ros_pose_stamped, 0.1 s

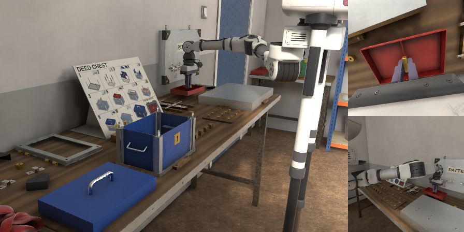R 818 -276 72, 0 0 -100, 7 100 0, 12. Base. Camera -25 1418 445, 46 -84 -28, -87 -49 2
pose: {position: {x: 0.8177, y: -0.2764, z: 0.0724}, orientation: {x: -0.033, y: -0.999, z: 0.001, w: 0.000}}
gripper: {position: 0.0116}
base: {forward: 0.0000, left: 0.0000, turn_left: 0.000}

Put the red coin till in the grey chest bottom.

pose: {position: {x: 0.8040, y: -0.2430, z: 0.1104}, orientation: {x: -0.034, y: -0.999, z: 0.001, w: 0.001}}
gripper: {position: 0.0000}
